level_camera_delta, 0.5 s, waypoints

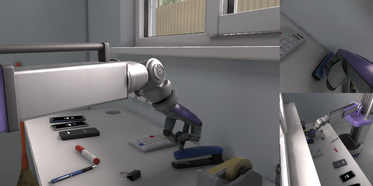R 111 261 723, 0 100 0, 90 0 43, 0, tips 21 45 80, 18 49 119, 6 36 87, -8 31 78, -20 32 71. Camera 314, 0 16 99, 100 0 0

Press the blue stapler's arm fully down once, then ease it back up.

R503490500500500500500t500501501i499504501m500500500r500500500l500500501
